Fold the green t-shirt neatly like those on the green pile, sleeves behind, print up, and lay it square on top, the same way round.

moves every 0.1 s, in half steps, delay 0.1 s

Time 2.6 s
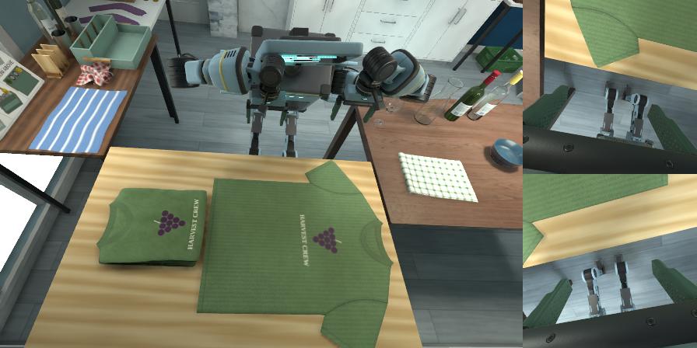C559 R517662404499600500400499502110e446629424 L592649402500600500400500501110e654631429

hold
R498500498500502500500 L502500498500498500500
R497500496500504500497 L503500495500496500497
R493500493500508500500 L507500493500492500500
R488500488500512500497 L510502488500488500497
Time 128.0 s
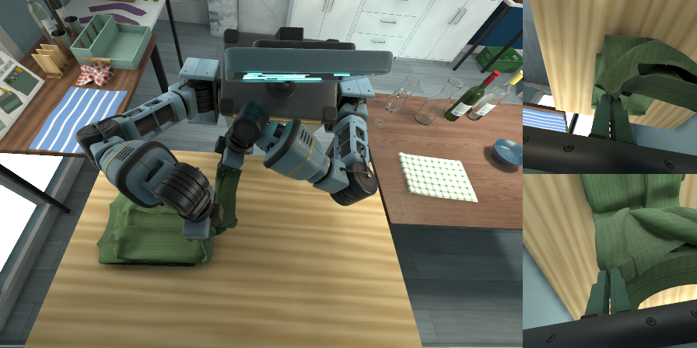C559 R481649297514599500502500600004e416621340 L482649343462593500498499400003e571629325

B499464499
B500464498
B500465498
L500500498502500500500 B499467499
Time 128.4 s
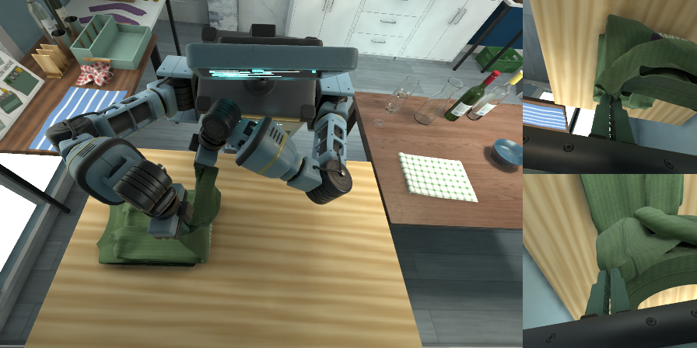C559 R463649298514599500503500600004e399621341 L464649344462593500497499400003e554629325

B499469499
B500472499
B500476499
B500480499
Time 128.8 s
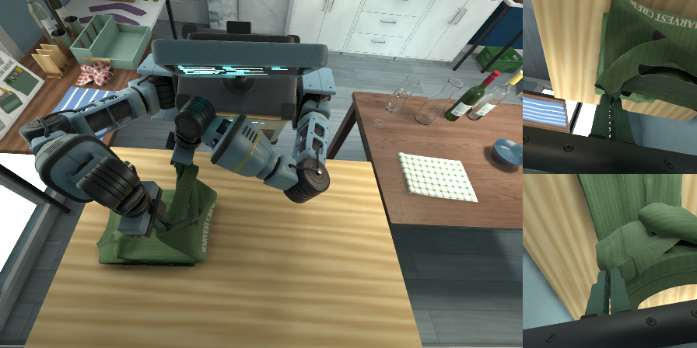C559 R449649299514599500503500600004e385621342 L450649344463593501497500400003e540630325

B500485500
B500490500
B499495500
hold
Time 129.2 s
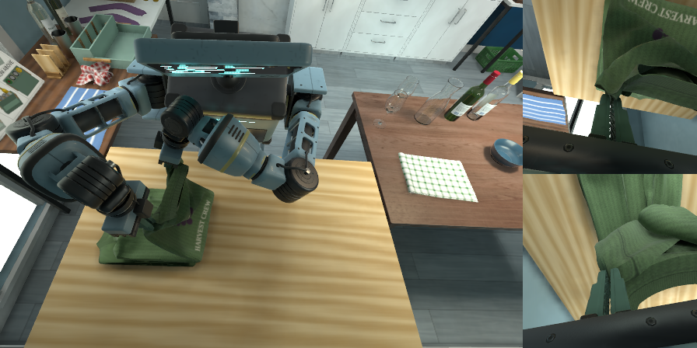C559 R443649299514599500503500600004e378621342 L444649344463593501497500400003e533630326

hold
hold
L500500500
hold
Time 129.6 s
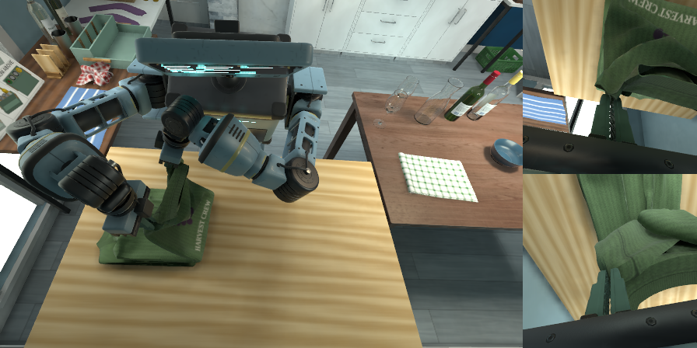C559 R443649299514599500503500600004e378621342 L445649345462593501497500400003e533630326

hold
hold
hold
hold
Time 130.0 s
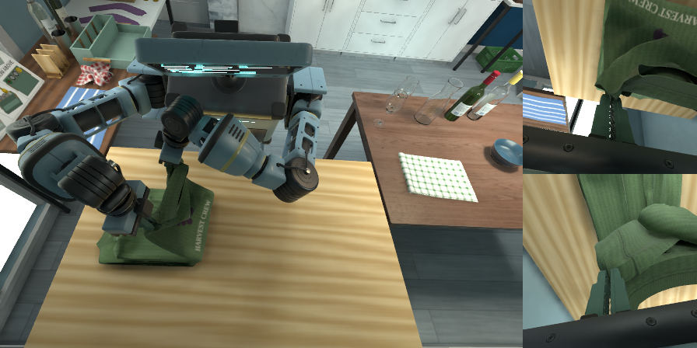C559 R443649299514599500503500600004e378621342 L445649345463593501497500400003e533630326

hold
hold
hold
hold
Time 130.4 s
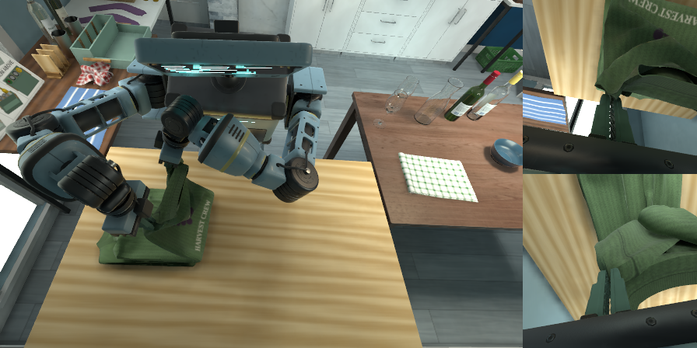C559 R443649299514599500503500600004e378621342 L445649345463593501497500400003e533630326

hold
hold
hold
R504500499 L504500499
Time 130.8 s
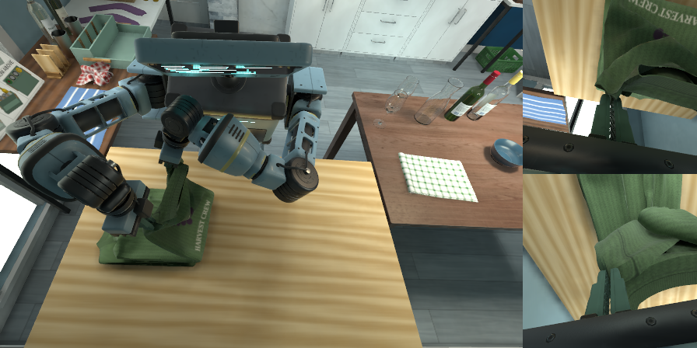C559 R443649299514599500503500600004e378621342 L445649345463593501497500400003e533630326

R508500499 L506500499 B500498499
R510500498 L510500498 B500496498
R510500498500498500500 L510500498 B500495498
R514500500 L512500500500498500500 B500494497
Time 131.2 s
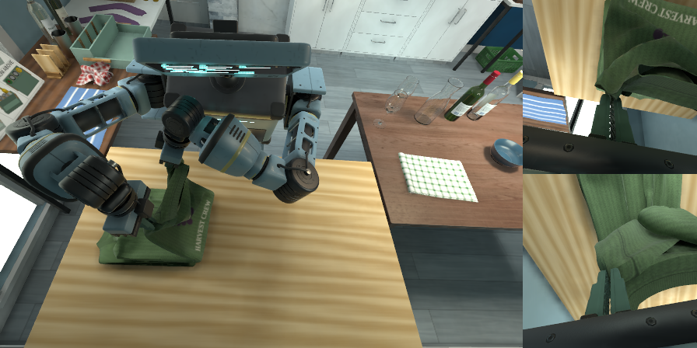C559 R443649299514599500503500600004e378621342 L445649345462593501497500400003e533630325

R522500499 L518500499 B500493497
R524500498 L522500497 B500492496
R526500496500498500500 L524500496500498500500 B500491496
R528500496 L526500496 B500490495
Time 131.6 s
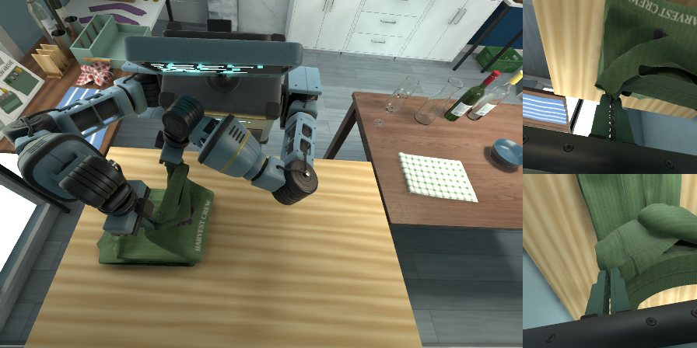C559 R443649299514599500504500600004e377621341 L445649345462593502497500400003e532630324

R530500497500498500500 L526500498 B501489495
R534500497 L530500497500498498500 B501488495
R536500497500498500500 L532500497 B500487494
R538500496500496500500 L534500495500498500500 B500486493
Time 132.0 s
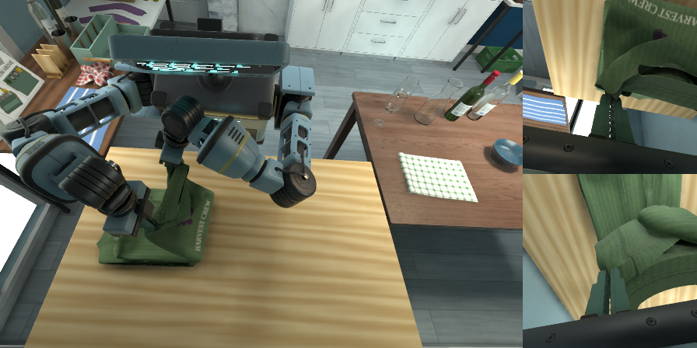C559 R443649299514599500504500600004e376620340 L445649345463593501497500400003e531631323

R540498498 L534500497500498500500 B500485493
R542498496498498498500 L536500497500496500500 B500485494
R542500496498496498500 L538500496 B500484493
R544500497500496500500 L540500496500498500500 B500484493
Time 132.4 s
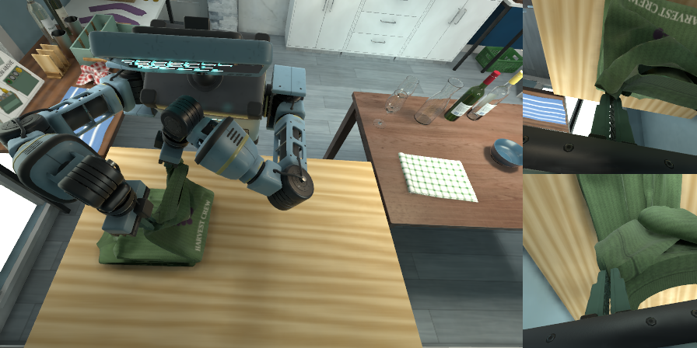C559 R443649299514599499503500600004e375619339 L444649345462593501497500400003e530632321

R544500495 L540500496500498500500 B500484492
R546500495500498500500 L542500496500496500500 B500483492
R546500495500496500500 L542500496 B500483492
R544500495 L540500496500498498500 B501483493
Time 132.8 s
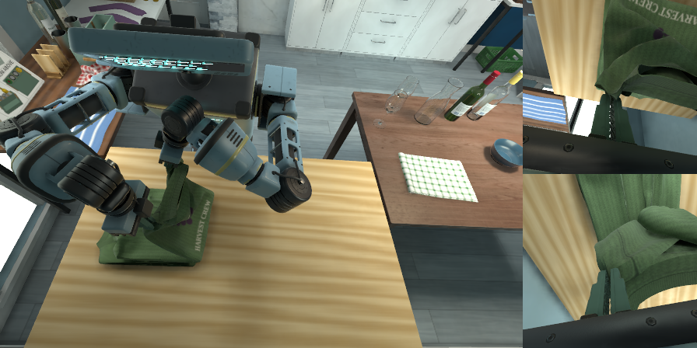C559 R443649299514599500503500600004e374618339 L444649345462593501497500400003e529634320

R546500495498498500500 L542500496500498498500 B501483493
R548500495498496500500 L542500494500498500500 B500483493
R546498497 L540500496500498500500 B500484492
R544498497500498500500 L540498498500496500500 B500484492
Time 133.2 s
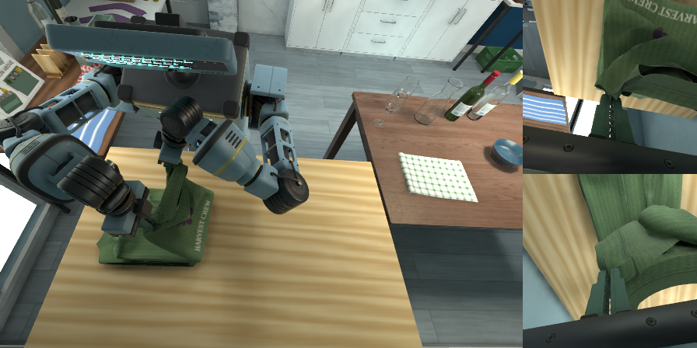C559 R442649299514599500503500600004e373618339 L444649345462593501496500400003e528635320

R544500495500496500500 L540500496 B500484493
R542500496 L538502494502498500500 B500485493
R540500496 L534500495 B500486493
R538500496500498500500 L534500497500498500500 B500486494
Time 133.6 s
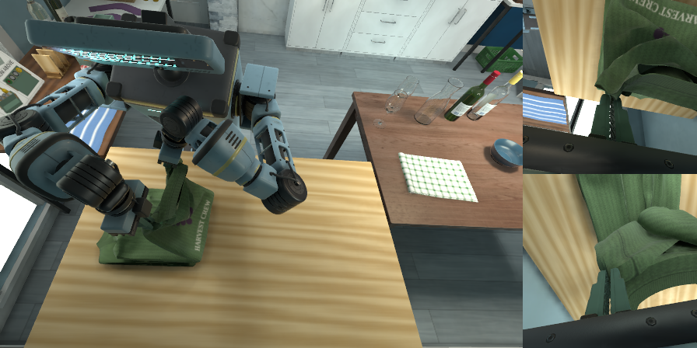C559 R442649299514599500503500600004e374617340 L444649345462593502496500400003e527637321

R536500497500496500500 L534500497 B500487494
R534500497 L530500497500496498500 B500487494
R532500497 L528500498 B501488495
R528500498498498500500 L526500496500498500500 B501489495
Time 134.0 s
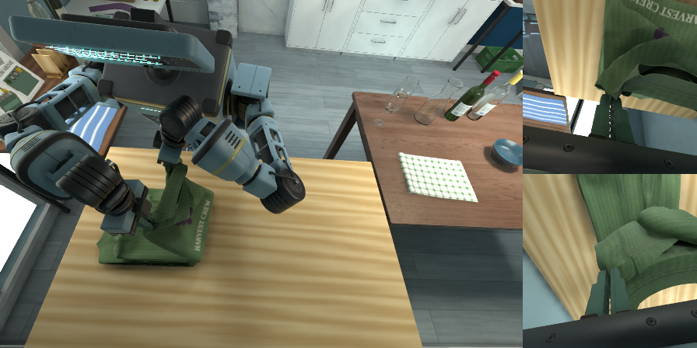C559 R442649299514599500504500600004e374616342 L444649345463593502497500400003e526638322

R526500496 L524500496 B500491495
R524500496500498500500 L522500497 B500492496
R522500499 L518498499500498500500 B500493497
R518500499 L514500498 B500493498
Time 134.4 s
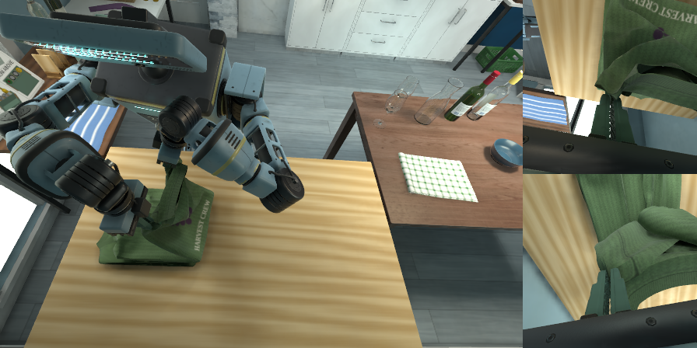C559 R442649299514599500504500600004e375616343 L444649345463593502496500400003e526639323

R512500498 L512500498 B500495498
R510500498500498500500 L510500498 B500496498
R508500499 L508500499
R504500499 B500499499
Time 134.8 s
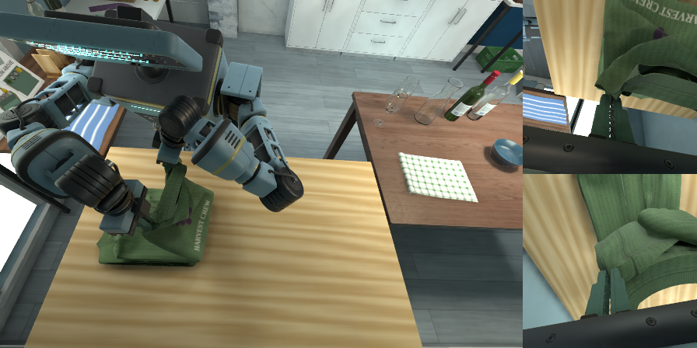C559 R442649299514599500503500600004e375616344 L443649345463593502496501400003e525639323

hold
hold
hold
hold
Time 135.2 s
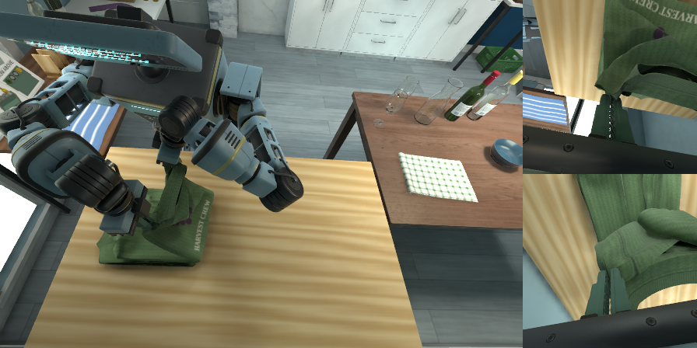C559 R441649299514599500503500600004e375616344 L443649345463593502496501400003e525639323

hold
hold
hold
hold
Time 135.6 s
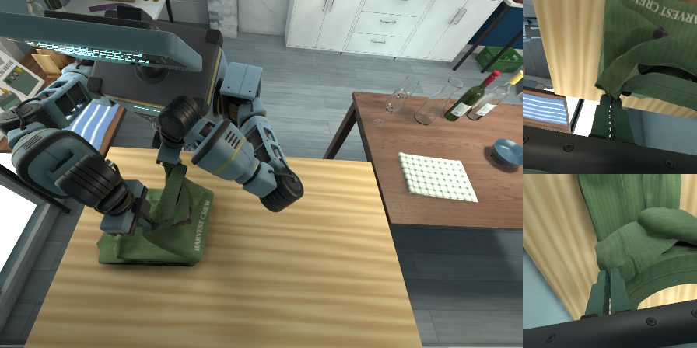C559 R442649299514599500503500600004e375616344 L443649345463593502496501400003e525639323

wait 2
R498502500 L498502500
R496504501500500498500 L496504501500500498500
R492506499499500494500 L490508500499500496500e487494496
R488508498499500492500 L486510498499500494500e489484496
R484514498500500490500 L482514499499500492500e487474496
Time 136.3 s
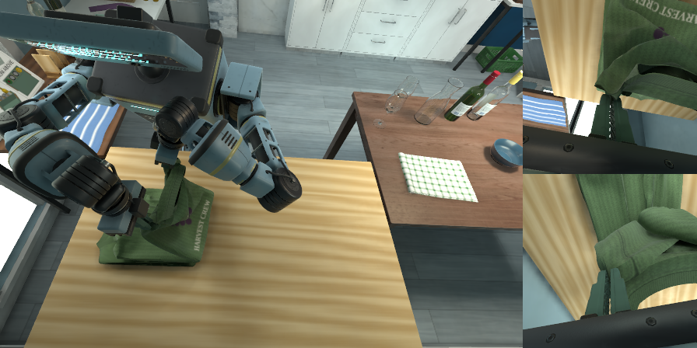C559 R441650299516599499503500600004e373616344 L442650345464593502496501400003e524639323

R480516499500500488500 L478518499500500490500e479478493
R476520500500498486500 L474522500500498488500e464488489
R471524498500498484500 L469526499498498488500
R469526499499500482500 L467528499498500486500e454488489
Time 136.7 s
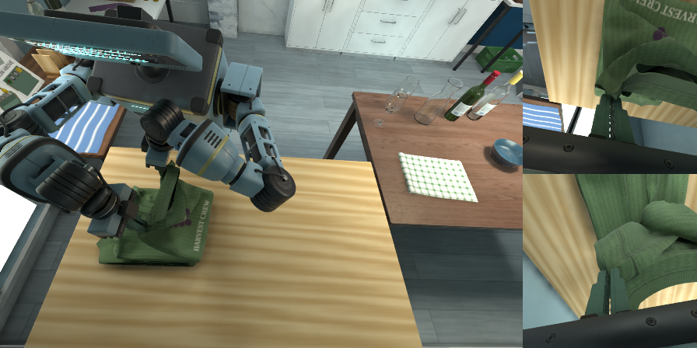C559 R436654299526597499503500600004e364621343 L437654345472596502497501400003e519635321

R469526499499500482500 L467528499498500486500e458476492
R470528501499500482500 L467530499498500486500e457478494
R472528500499498482500 L468530501500500486500
R471530498500498484500 L468530501500498486500
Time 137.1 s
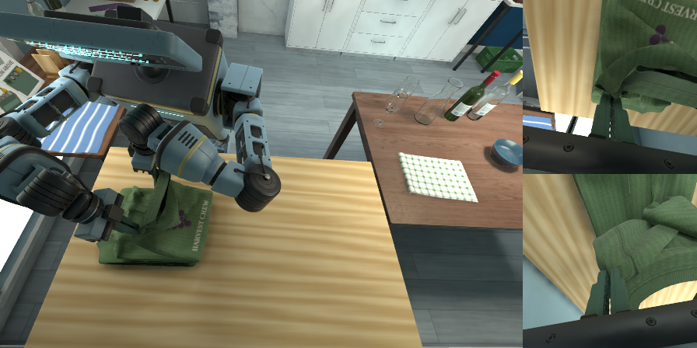C559 R429660299539592499503500600004e351630344 L429661344483599500497500400003e509631319

R469530499500500484500 L470532501498498488500
R470530501500500484500 L470530501498500490500
R470532501500500486500 L470532501500500490500
R470532501500500486500 L470532501500500490500
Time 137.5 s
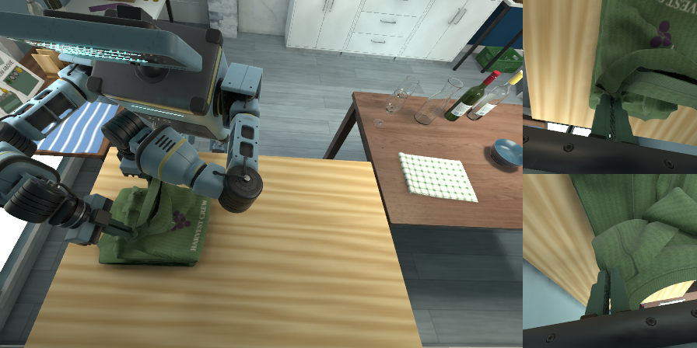C559 R422667299550587499502500600004e341638348 L422668345492600500498500400003e498632319

R470534501500500486500 L470532501498500490500e460490502
R469534499500500486500 L470534501498500490500e462478504
R470534501500500486500 L472534500498500490500e462490504
R470534501500500488500 L472532500500500490500e460504504
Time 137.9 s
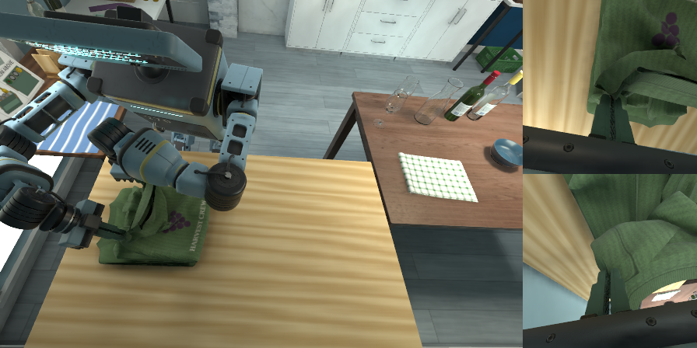C559 R416674299558581499502500600004e332647352 L416675345500600500498500400003e489630319

R469536499500500488500 L472532500500500490500e457508507
R469534499498500486500 L472534500498500490500
R470536501498500486500 L470534501498500490500
R470536501500500488500 L470534501499500492500
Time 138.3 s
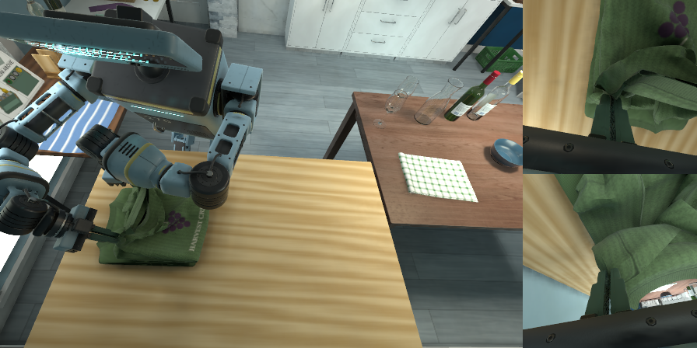C559 R409682299566575498502501600004e326655358 L410683345508600500498500400003e479632320

R469534499500500490500 L470534501499500494500
R469536499499500492500 L470534501499500494500
R468536501499500492500 L470534501499500494500
R468534501501500494500 L472534500499500496500
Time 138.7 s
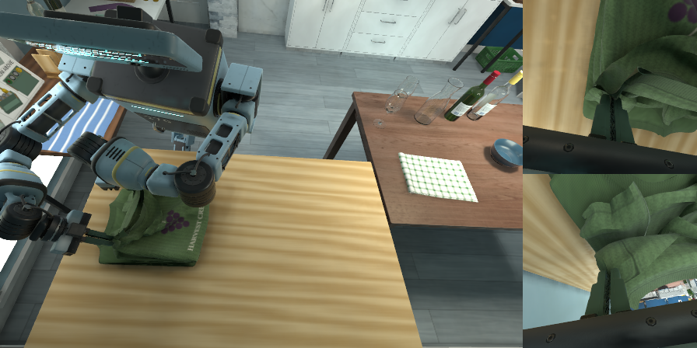C559 R403690299572570498502500600004e322661363 L403690345514599499498500400003e470635323

R470534501501500494500 L472532500501500496500
R476530500499500494500 L476528500499500496500
R478526499499500494500 L480526501499500496500
R482520499 L482520501
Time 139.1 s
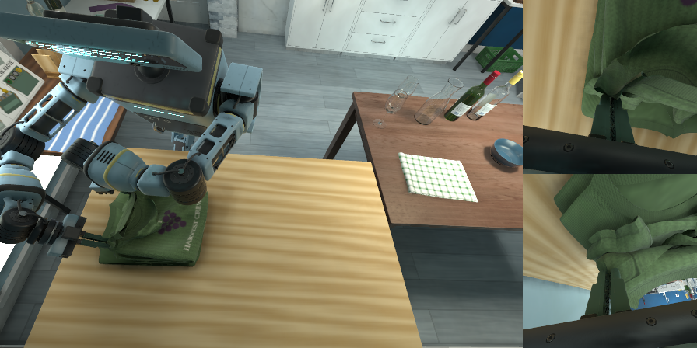C559 R396697299575566498502500600004e320666367 L397697345518598499498500400003e463638325

R486516500500502498500 L486514500
R492510499 L492510499
R494508501500500498500 L494506501500502498500
hold
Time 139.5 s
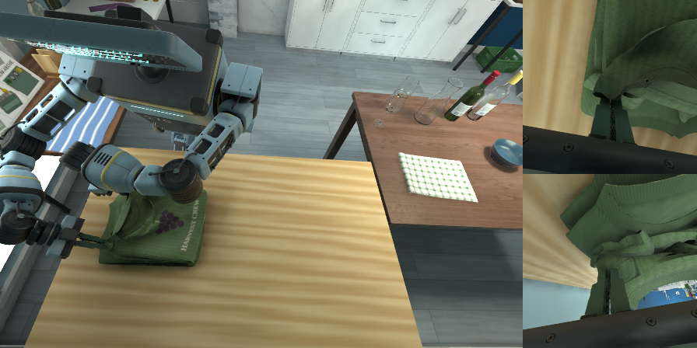C559 R394700299576565498503500600004e318668369 L395700345518598500498500400003e460640327

hold
L500500500
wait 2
R498502498501500492500 L500502500499500496500
R498504498499500482510 L498504500499500492510
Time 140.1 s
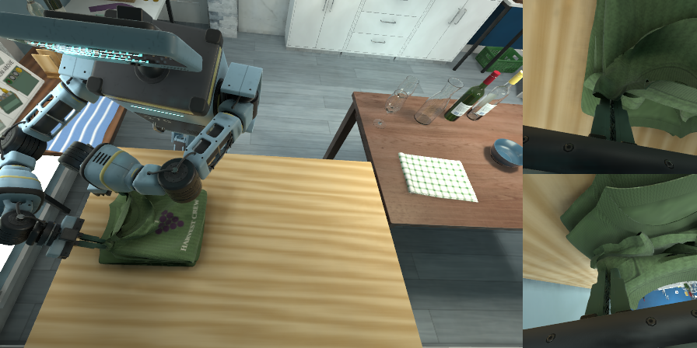C559 R394700299577564498502500600004e318668370 L394700345519598500497500400003e459640327

R498506498499500478505 L496506501499500492506
R498504498499500480506 L496504503499500496508
R499502496500500488500 L499502506
R497500492501500494521 L499500508500500500515
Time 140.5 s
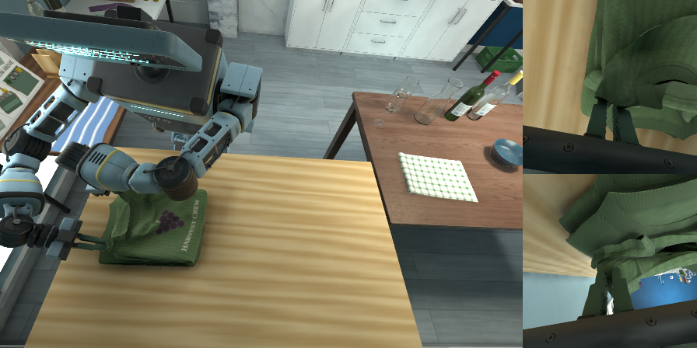C559 R393701299585553498502500600011e319673372 L394701346524597499497500400017e456641329

R495498491 L498500510
R492498489500500500508 L494498511501500504508
R486496490 L487496510501500506500
R478494491499500504503 L481494509501500508503
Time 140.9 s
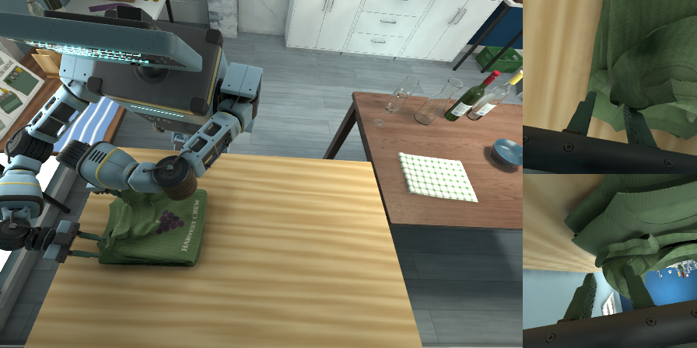C559 R392701297586550498502500600040e320673371 L393701348523597499497500400040e455641329

R469490493499500506500 L477490510500500512500
R461484496500500510500 L475484508500500514500
R457476496500500514500 L474476504500500514500
R459468498500500516500 L476468502500500512500
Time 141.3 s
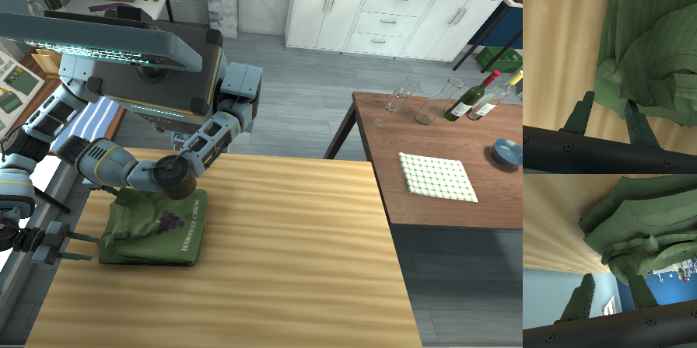C559 R386699296584554498502500600043e319670371 L388699349515599500497500400043e455640330

R464462500501500520500 L482462501500500512500
R468458503501500522500 L488458502502500510503
R476454502501500522500 L496454501502500510500
R480456501501500522500 L502454500499500508500
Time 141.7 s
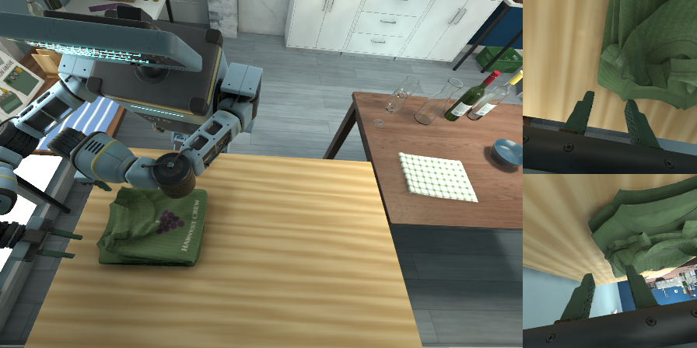C559 R377691296575566498502500600043e315662370 L384691350506600500497500400043e455637329

R488460500501500522500 L508460499499500506500
R494466501501500520500 L510466500501500506500
R498474500500500514500e500468490 L510476500
R500482500500500510500 L508484499
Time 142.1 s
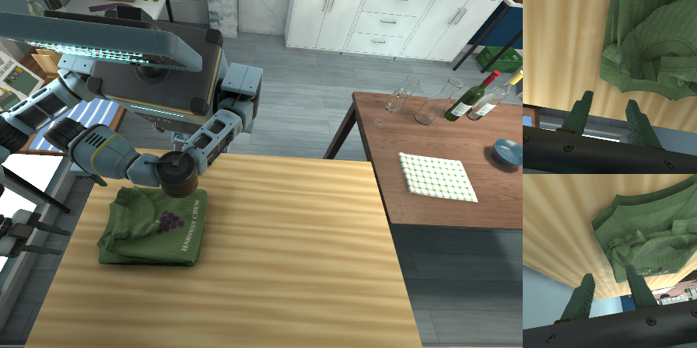C559 R374682296564577499502500600043e314654368 L386682350500600500497500400046e459633327

L504492499
hold
hold
hold
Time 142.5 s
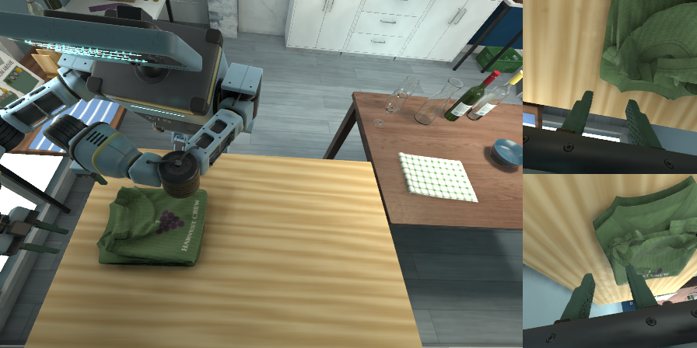C559 R374680296560580498502500600043e314651367 L387680350500600500498500400046e460632327

R502500500500500502500
R506498501 L502500500
R510498500501500504500 L506500499
R514498500501500506500 L510500498500500500497
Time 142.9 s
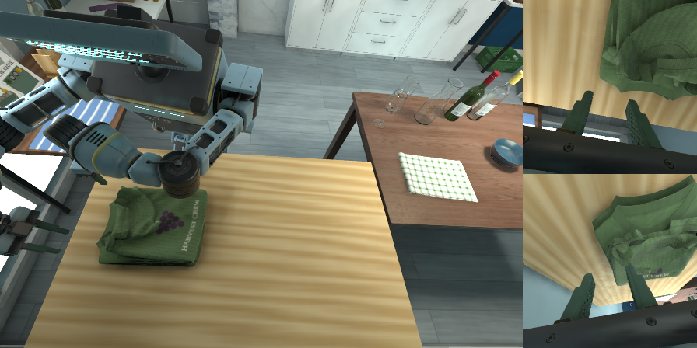C559 R375680296560580498502500600043e315651366 L387680350500600500497500400046e460632327

R520498501501498506500 L512498498
R527498502501498508500 L514498498
R531498501502500512500 L518498497
R535496501502500514500 L520498497
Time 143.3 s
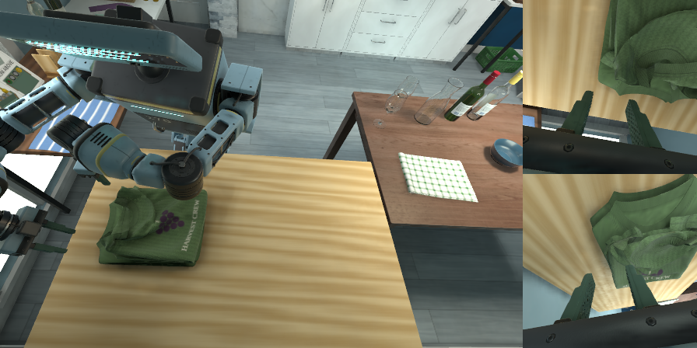C559 R380679296555584500502499600043e317649364 L390679349500600500498500400046e463632326

R539498502502500514500 L522498497
R541498502504500516500 L526498496500500500497
R545498503505498517500 L527498494
R549498505503498520497 L529498493
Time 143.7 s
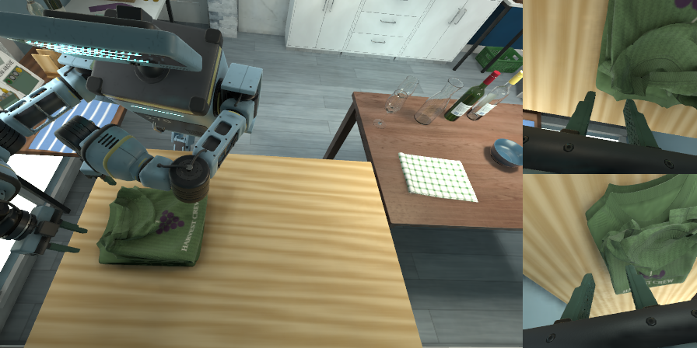C559 R388679296545590502502497600043e322646359 L395679348500600500497500400040e467631324

R547500505503500520497 L530500495
R545500505503500520500 L530500495500500500497
R545502505503498522500 L529500493
R545502505503498522500 L531500493
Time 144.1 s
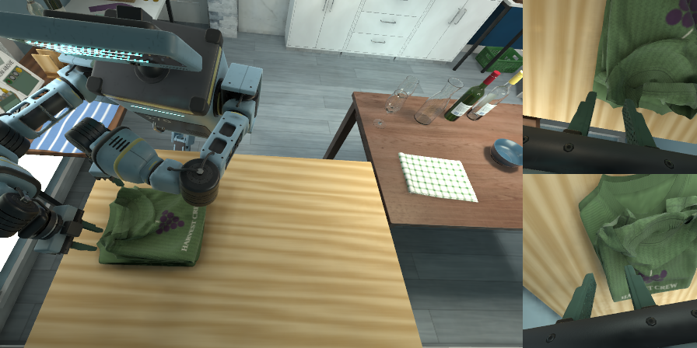C559 R398678297530595504502495600040e331642352 L401679347499600500498500400037e473632322

R546504507505500519500 L531504493500500498500
R544508509507500517497 L531508491498500498496
R544518509507498517500 L533516491
R546526511507498517500 L535526491496500501500
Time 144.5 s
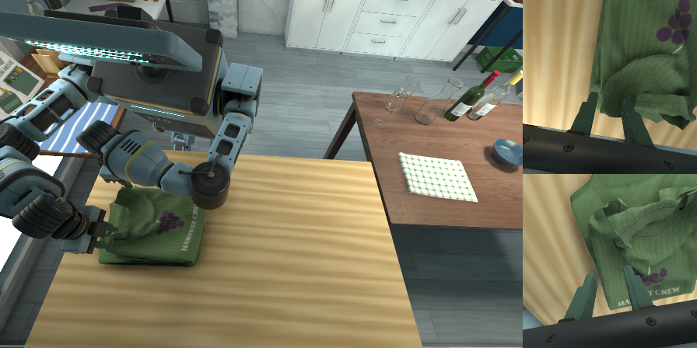C559 R408680299516598509502491600037e343638347 L408680345500600499498499400033e479632320

R542532512509498517500 L533532489496500501500
R532536509507498517500 L527536490496500501497
R517540507506500515500 L515538494496500499500
R505540505506500511500 L506540497496500499500
